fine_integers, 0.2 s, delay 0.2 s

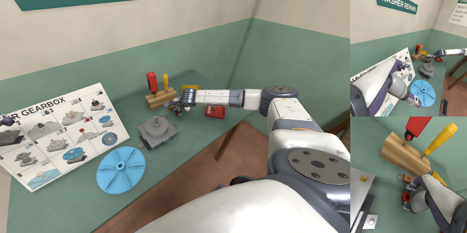R 603 -313 16, 0 -1 -100, 99 -15 0, 24, tips 15 27 125, 24 65 126, 6 66 125, -10 40 66, -22 39 60. L 479 279 328, -32 -66 -68, -87 49 -7, 96, tips 15 12 123, 21 -104 125, 4 -106 125, -13 -107 122, -28 -104 102. Base. Head -28 48. Camera 119 -37 598, 59 -31 -74, -47 -88 0
60271,-31304,1608,23806,20381,-25,2387,1485,2660,12460,2380,6479,12569,633,6615,12528,-985,4013,6613,-2154,3895,5951,47874,27872,32771,11741,-20857,6019,9600,1512,1224,12297,2093,-10444,12465,400,-10623,12529,-1255,-10688,12155,-2816,-10438,10222,0,0,0,-4893,8397

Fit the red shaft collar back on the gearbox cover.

60129,-31012,4007,23807,20380,-28,761,1532,3581,12263,2293,6284,12445,647,6190,12430,-981,4016,6080,-2073,3942,5609,47879,27871,32774,11741,-20856,6019,9600,1515,1223,12331,2097,-10577,12415,400,-10620,12530,-1256,-10690,12154,-2816,-10437,10222,2,8,0,-4875,8396
